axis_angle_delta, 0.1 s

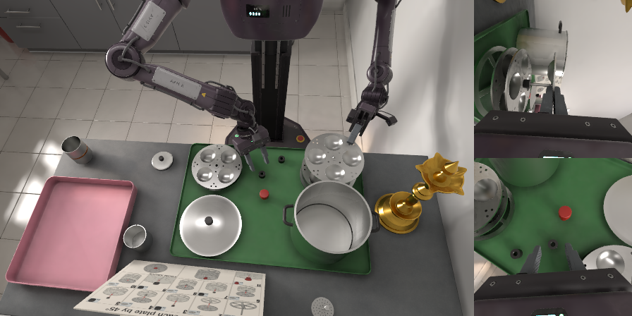R 414 -14 68, 41 28 -87, 57 -82 0, 45. L 354 273 141, 90 -44 0, 0 0 100, 2. Base. Camera 896 27 996, -47 -11 -88, -10 99 -7

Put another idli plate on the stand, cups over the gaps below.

right position: 0.1 0.1 -0.4
left position: 0.0 0.0 -0.5; rotation: -0.47 -0.88 -0.06 0.2; gripper: 0.0
base: 0.0 0.0 0.0
